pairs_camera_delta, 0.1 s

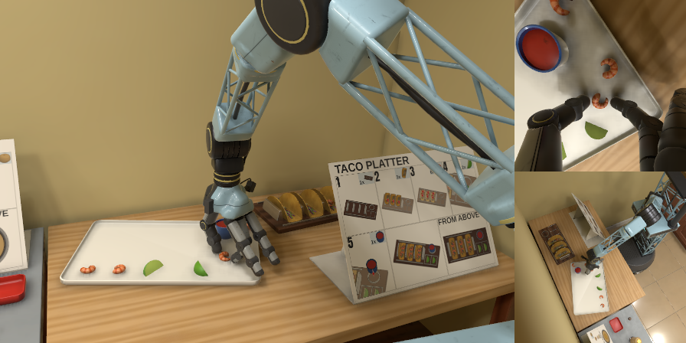R -75 188 1082, -4 93 37, 77 26 -58, 35, tips 0 -30 176, 30 123 159, 0 28 178, -30 124 157. Camera 1461, 4 -93 -37

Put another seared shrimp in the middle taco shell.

position x=+0 y=+2 z=+0 rotation rx=+0.0 ry=+0.0 rz=-0.1 grip=-15 thumb thumb_x=+0 thumb_y=+9 thumb_z=+0 index index_x=+0 index_y=+2 index_z=-2 middle middle_x=+0 middle_y=-9 middle_z=+0 ring ring_x=+0 ring_y=+0 ring_z=+0
